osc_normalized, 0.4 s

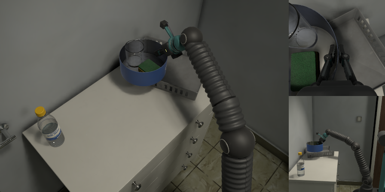R 695 -221 936, 65 -3 -76, -8 -100 -3, 8. Camera 157 412 1720, 42 -43 -80, -71 -71 0

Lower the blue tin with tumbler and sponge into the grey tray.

[-0.191, -0.493, 0.025, 0.000, 0.004, -0.246, 1.00]
